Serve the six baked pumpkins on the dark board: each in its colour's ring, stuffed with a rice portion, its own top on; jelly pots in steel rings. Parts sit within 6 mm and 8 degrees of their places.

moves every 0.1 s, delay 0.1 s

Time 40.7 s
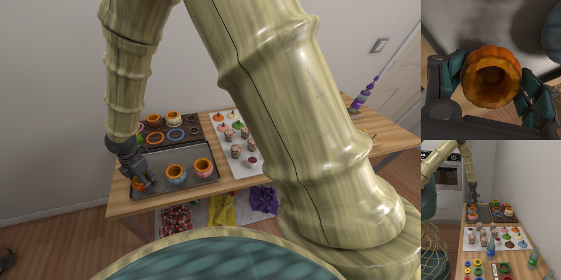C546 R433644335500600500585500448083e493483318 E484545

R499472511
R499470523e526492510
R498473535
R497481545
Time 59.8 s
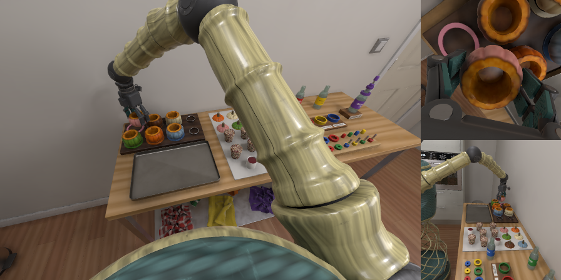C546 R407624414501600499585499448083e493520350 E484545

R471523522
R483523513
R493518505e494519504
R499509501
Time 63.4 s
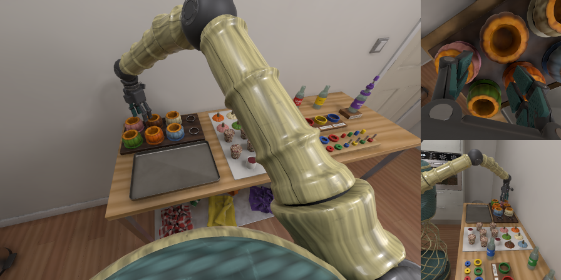C546 R419625418500600501585501448067e504513352 E484545

R553501491e542475501
R555501492e541476499
R554500492e539478498
R553500491e539480497
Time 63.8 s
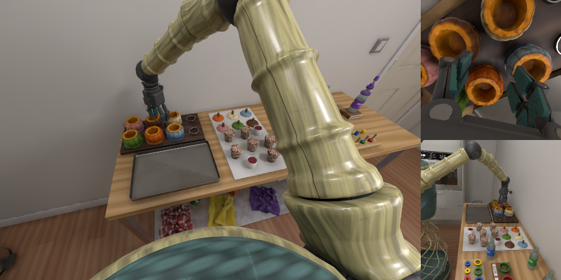C546 R442625414499600501585501448067e522502351 E484545

R553500491e538481495
R554500491e538483494
R554500491e539485494
R554500492e539486494
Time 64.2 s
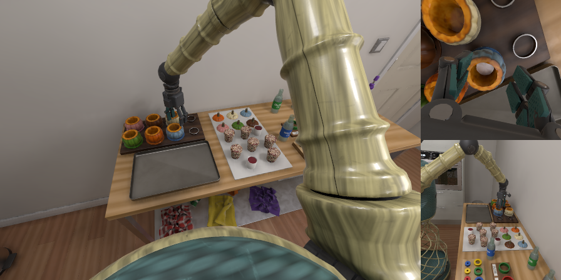C546 R466625410500600500585501448067e539494349 E484545

R553500492e538487492
R553501491e538488491
R553500491e538489490
R553500491e538490490
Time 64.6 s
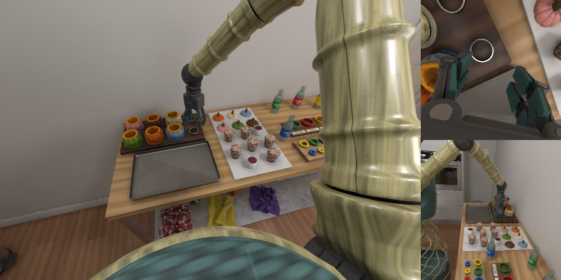C546 R489626406499600500585501448067e556489345 E484545

R553501491e538492489
R553501492e538493488
R552501492e538495487
R549504492e534497489
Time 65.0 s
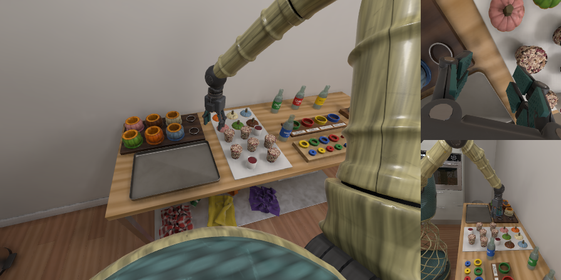C546 R512626402499600500585501448067e574486340 E484545

R544507493e529499491
R530511495e517501497
R516512497e507503501
R505508499
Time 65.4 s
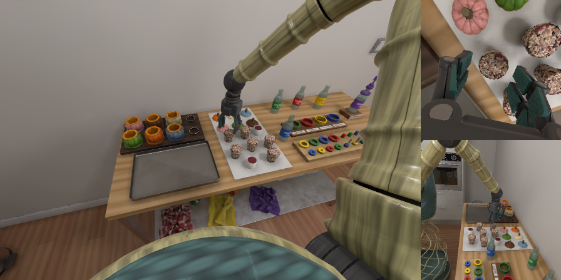C546 R526631400499600500585500448067e582487338 E484545

R501502500
hold
hold
hold
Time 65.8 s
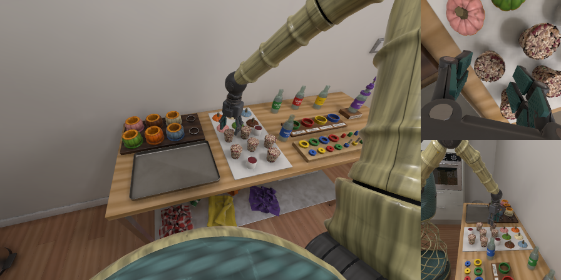C546 R526631400500600500585500448067e582487338 E484545

hold
R498500499
hold
hold
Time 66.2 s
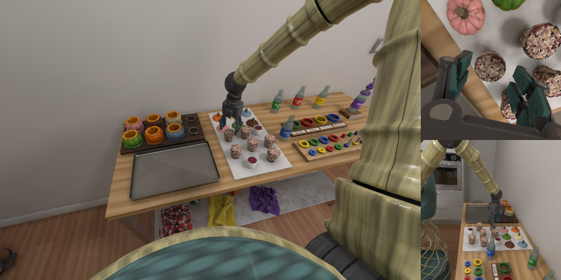C546 R526631399500600500585500448067e582487338 E484545

R499499500
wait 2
R500507500
R500515501
R499516501
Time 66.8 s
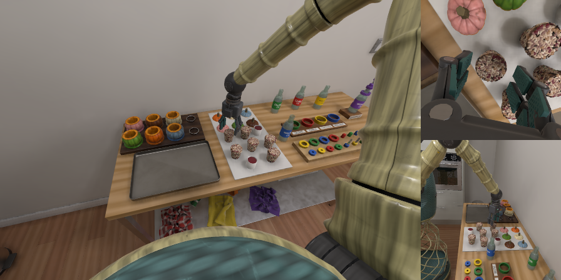C546 R526633400500600500585500448067e580488340 E484545

R499512500
R500506499
hold
hold
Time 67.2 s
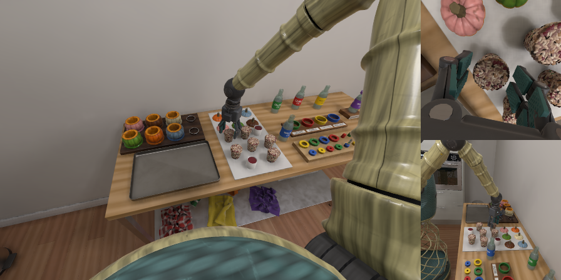C546 R526638400500600500585500448067e579490341 E484545

R500500500501500500479
hold
R499499500500500500500
hold
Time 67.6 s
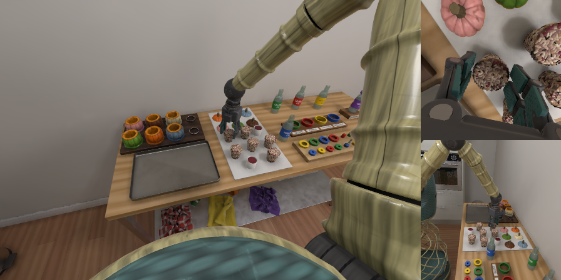C546 R526637400500600501585500448052e579489341 E484545

R500500500
hold
hold
hold
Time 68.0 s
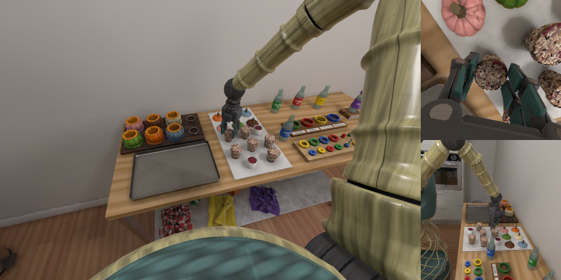C546 R526637400500600500585500448048e579489341 E484545

R499494500
R498487500e506496494
R493477501e507493491
R487470501
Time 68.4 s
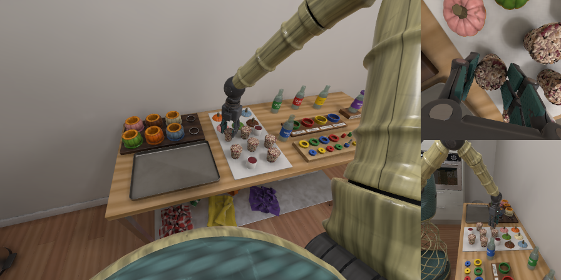C546 R525634400500600500585500448047e581487339 E484545

R474468504
R460470506
R451478507e472497504
R447486508e468502509
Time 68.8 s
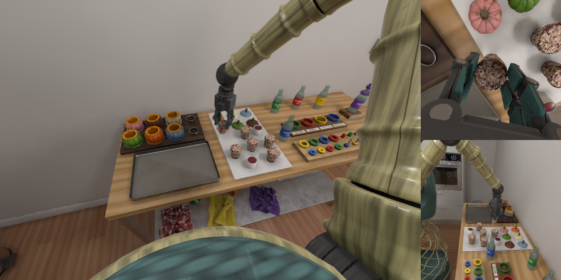C546 R512621402500600500585500448047e573484337 E484545

R447492509e464505512
R446495509
R445496508
R445497508e462510510
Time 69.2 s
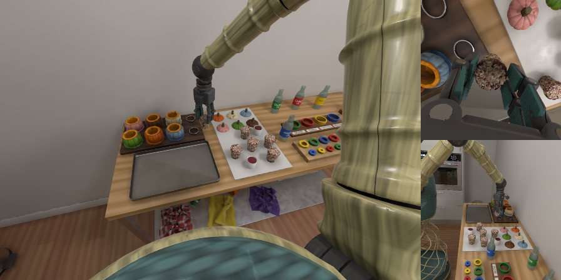C546 R489618406501600500585500448047e555486342 E484545

R445496508e463512510
R446497508
R446496509
R445496508
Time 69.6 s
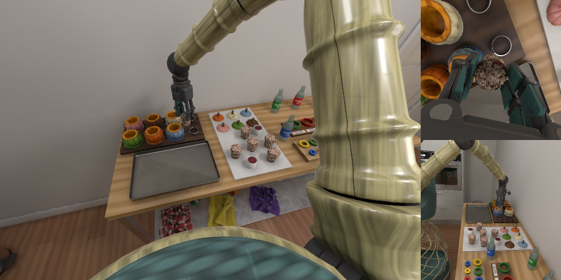C546 R465616410501600500585499448047e538491346 E484545

R445496508e463517508
R446497509
R447497509500500501500
R446496508
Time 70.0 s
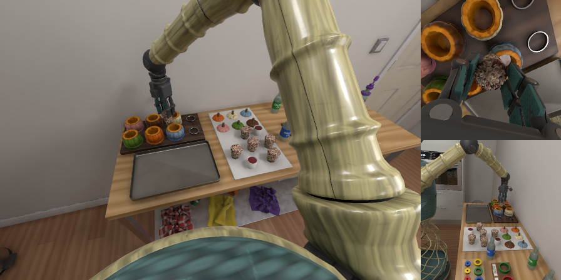C546 R442615414501600500585499448047e520499348 E484545

R445496508e460524503
R445497509e460527503
R446498509e459530502
R448499509
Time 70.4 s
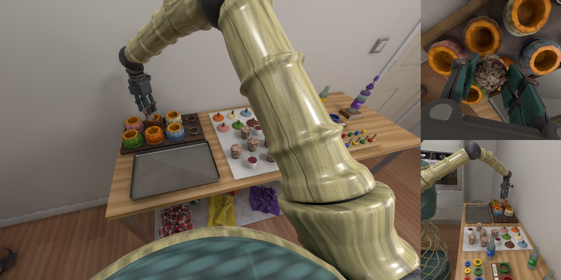C546 R418613418500600500585499448047e503511350 E484545

R452502507
R458505506
R472508505
R485509503
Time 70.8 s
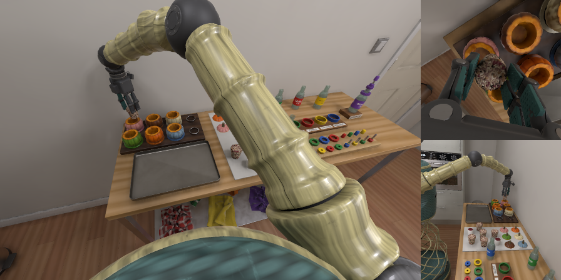C546 R398614421500600500585500448047e487525349 E484545

R494506502
hold
hold
hold
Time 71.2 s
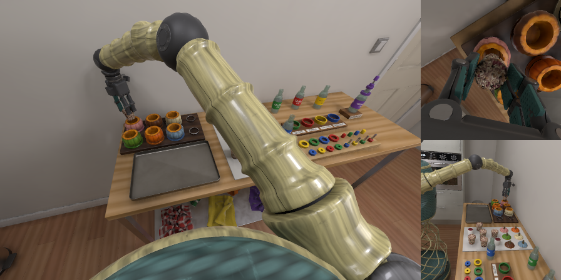C546 R395617422500600500585500448047e486527349 E484545

hold
R501499500
R502499500
hold
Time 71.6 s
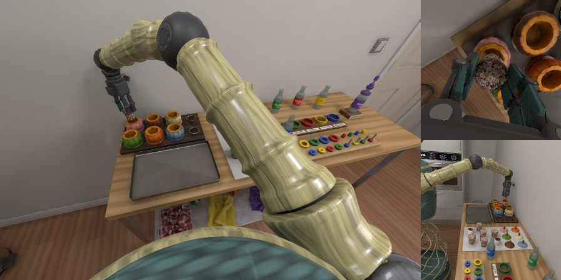C546 R396617422500600500585500448047e486526349 E484545

hold
hold
R500509499
R500519499
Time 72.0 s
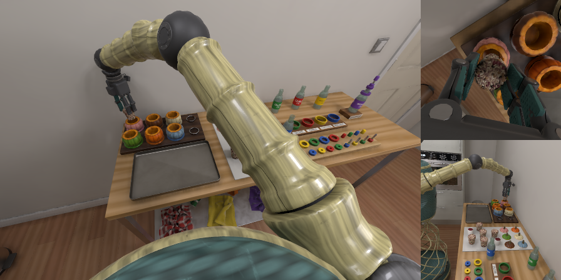C546 R396618422500600500585500448047e486527350 E484545

R500526500
R500526501e500514507
R500521500
R500514500
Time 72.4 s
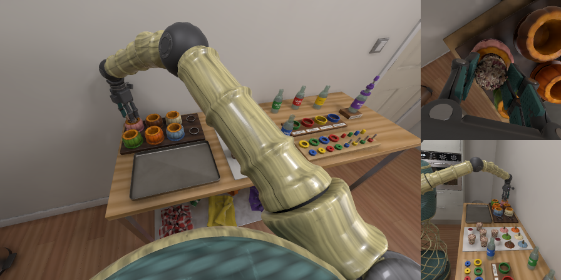C546 R396629422500600500585500448047e486533352 E484545

R500506499
R500502499500500500514
hold
R500501500
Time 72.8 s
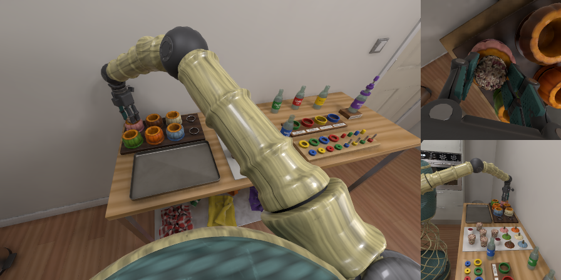C546 R396631422500600500585500448061e485533352 E484545

hold
hold
hold
R500491500
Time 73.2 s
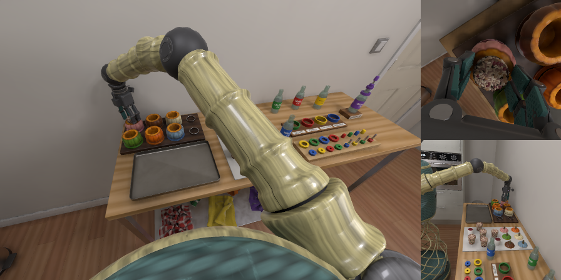C546 R396631422500600500585500448061e485534352 E484545

R502483499
R511482496
R522486492500500500506
R535491487
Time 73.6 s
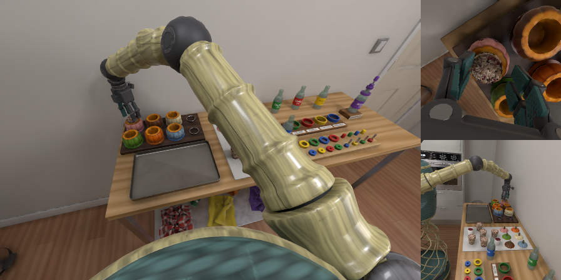C546 R401625420500600500585500448062e490525351 E484545

R545496484
R549499482e540463499
R550500481e541467499
R551500481e539469497
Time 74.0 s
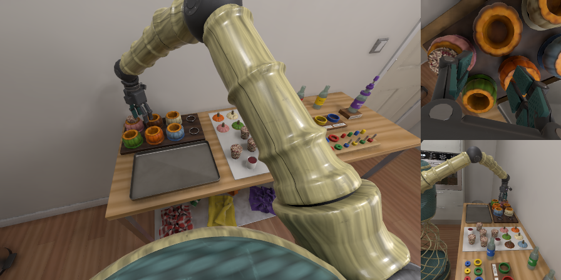C546 R421624413499600501585501448067e506509350 E484545

R551500481e537472495
R550500481e536474494
R550501482e535476493
R550501483e535478493
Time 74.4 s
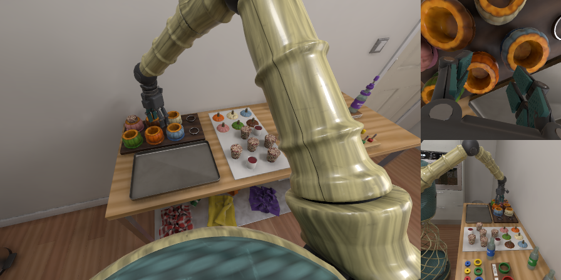C546 R443624405499600501585501448067e522497347 E484545

R551501482e535480492
R551500482e535481491
R550500482e534482490
R550500482e534483489
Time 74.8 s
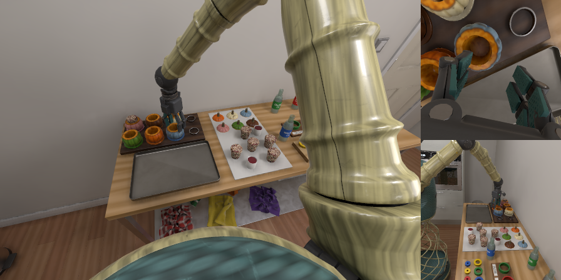C546 R465625397499600500585501448067e538488343 E484545

R550501482e534485489
R550501483e534486488
R550501482e534487487
R550500482e534487486
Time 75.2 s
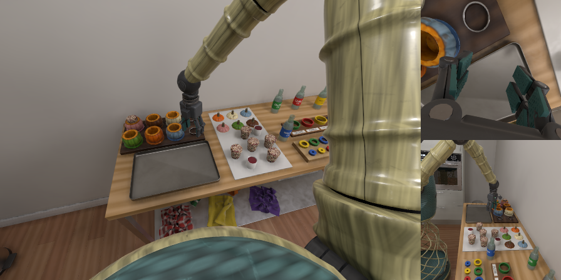C546 R487625389499600500585501448067e553481337 E484545

R550500482500500499500e534488485
R550500483e534489485
R550501483e534491484
R550501482e534491482
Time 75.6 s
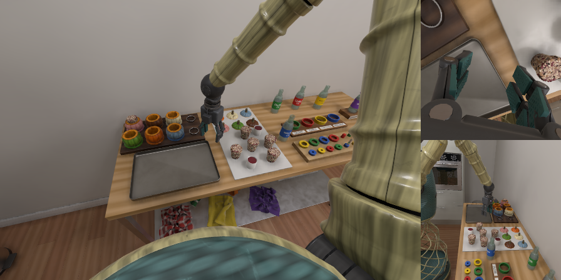C546 R508626381499600500585501448067e568477330 E484545

R549501482e533493482
R546503484e529495484
R541507486e523497489
R527511491e511500497
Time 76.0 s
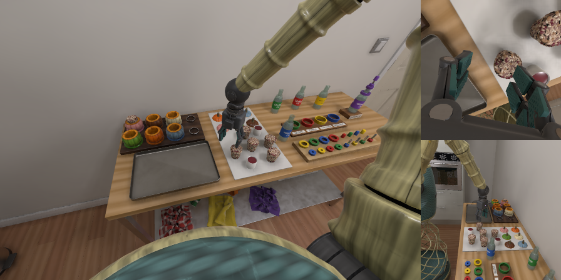C546 R528628373499600500585501448067e582475324 E484545

R513513496e500502503
R504509498
R501502499
R500499500
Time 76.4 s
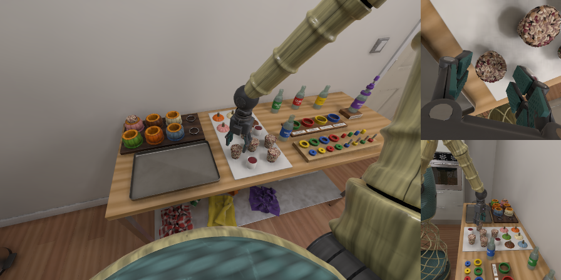C546 R532631372500600500585500448067e582475324 E484545

hold
hold
hold
R499500499
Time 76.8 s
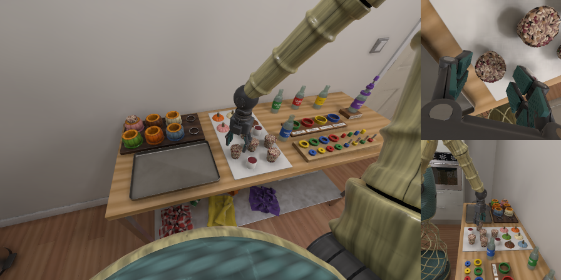C546 R532631372500600500585500448067e582475324 E484545

R498500499
hold
hold
hold
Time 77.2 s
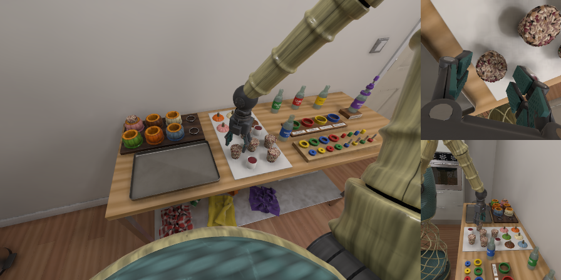C546 R531631372500600500585500448067e581475324 E484545

R500507500
R501514500
R500516500
R500512500
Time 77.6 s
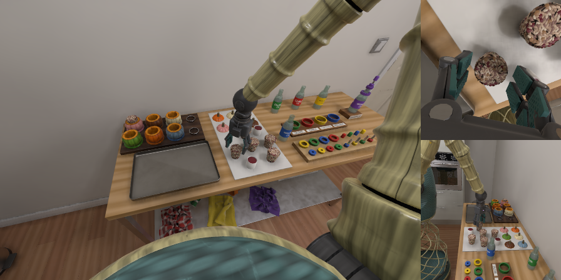C546 R532636372500600500585500448067e578477328 E484545

R500506499
hold
R500500500
R500500500500500500479
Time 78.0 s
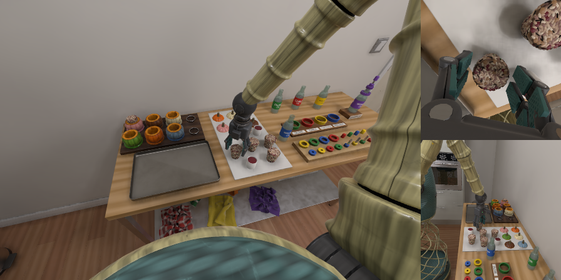C546 R532638372500600500585500448067e577477329 E484545

hold
hold
hold
hold
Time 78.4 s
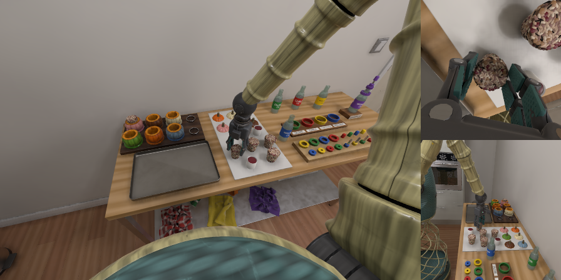C546 R532637372500600500585500448049e577477329 E484545

hold
hold
hold
R500494500e506499497
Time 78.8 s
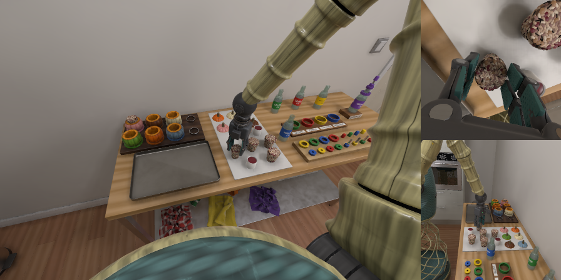C546 R532637372500600500585500448047e577477329 E484545

R499487500e510496492
R494479501e509493487
R486473502e505491486
R470473505e493492492
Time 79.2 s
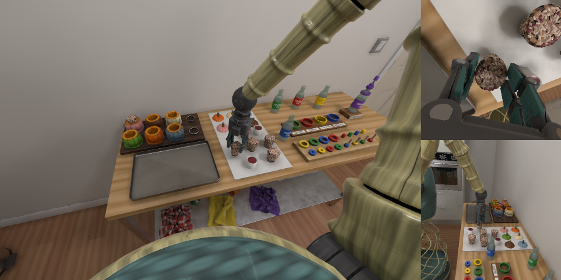C546 R529629373500600500585500448047e580475324 E484545

R457479506e480495501
R449487508e470499508
R447492509e466502512
R447494509e465504513
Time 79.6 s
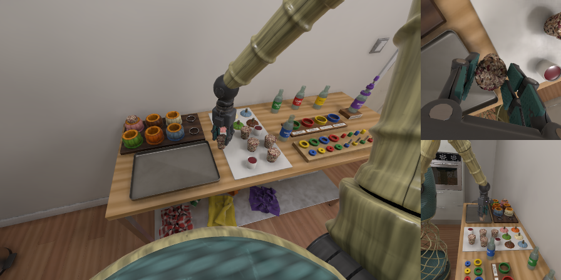C546 R509623376500600500585500448047e569474326 E484545

R446494508e464505512
R445494508e464506511
R445494508e465508510
R446494509e465508509
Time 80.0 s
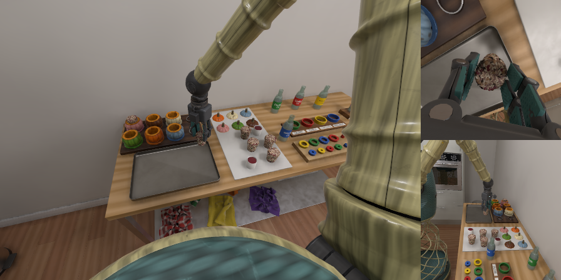C546 R485620380501600500585499448047e553476331 E484545

R446495509e464509509
R446494509e465510509
R446495508e465511508
R446494509e465512507
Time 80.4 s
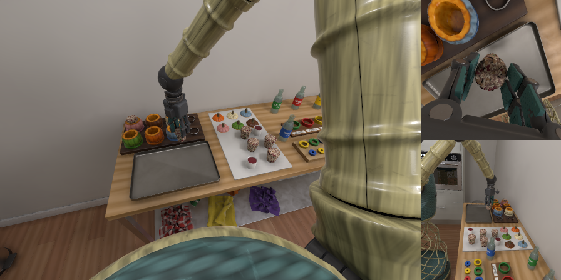C546 R462618384501600500585499448047e537480335 E484545

R446494509e465513506
R446494508
R447495508
R447495509
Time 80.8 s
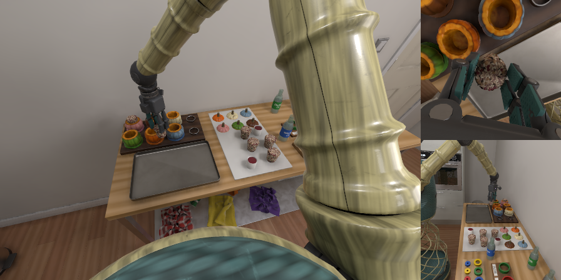C546 R439616388501600500585499448047e520487337 E484545

R446494509e466520505
R446495509
R448496509
R452499507
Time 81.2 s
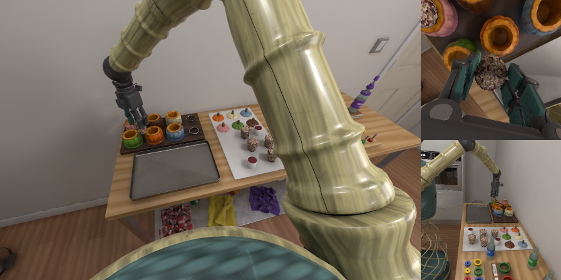C546 R415613392501600500585499448047e504496339 E484545

R459503506
R473508504e481519505
R486510503e491513506
R496507501e496506503
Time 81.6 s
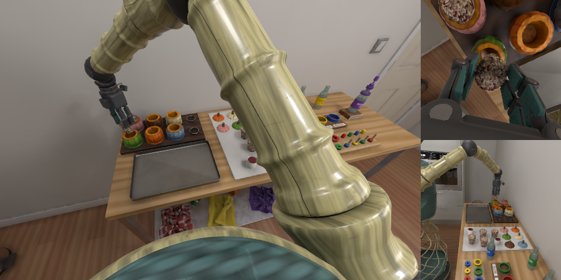C546 R402616394501600500585499448047e495504340 E484545

R499501500e499501500
Re501500500
hold
hold
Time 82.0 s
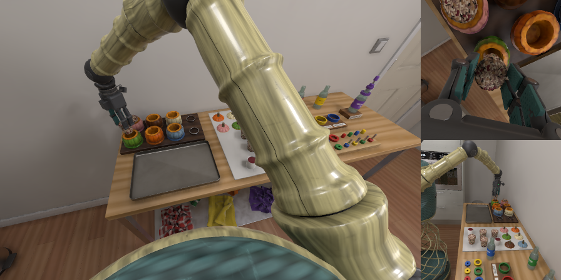C546 R402617394500600500585500448047e494504340 E484545

hold
R501499500
R502499500
hold
hold
